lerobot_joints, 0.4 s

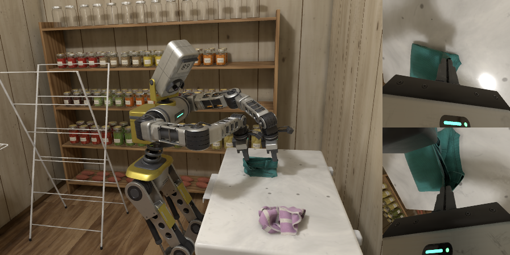R joints 94 26 -93 103 -89 67 -109, 435 10 934, 12 34 -93, 13 -94 -32, 2. L joints 102 -6 -114 49 -81 89 59, 560 28 936, 12 31 -94, 14 -95 -29, 2. Torso joints 369. Base. Camera 724 -1401 1535, -35 89 -30, 93 36 -4
{"right_j1.pos": 93.7, "right_j2.pos": 26.2, "right_j3.pos": -93.0, "right_j4.pos": 103.2, "right_j5.pos": -89.5, "right_j6.pos": 67.1, "right_j7.pos": -108.9, "right_grip.pos": 2, "left_j1.pos": 102.0, "left_j2.pos": -6.5, "left_j3.pos": -114.1, "left_j4.pos": 48.6, "left_j5.pos": -80.8, "left_j6.pos": 89.4, "left_j7.pos": 58.7, "left_grip.pos": 2, "t1.pos": 368.5, "forward.pos": 0.0, "left.pos": 0.0, "turn_left.pos": 0.0}

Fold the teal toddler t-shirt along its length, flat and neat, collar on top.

{"right_j1.pos": 98.5, "right_j2.pos": 21.7, "right_j3.pos": -90.7, "right_j4.pos": 100.9, "right_j5.pos": -85.7, "right_j6.pos": 70.0, "right_j7.pos": -106.4, "right_grip.pos": 5, "left_j1.pos": 107.1, "left_j2.pos": -0.9, "left_j3.pos": -112.5, "left_j4.pos": 54.5, "left_j5.pos": -79.3, "left_j6.pos": 92.3, "left_j7.pos": 58.1, "left_grip.pos": 5, "t1.pos": 364.8, "forward.pos": 0.0, "left.pos": 0.0, "turn_left.pos": 0.0}
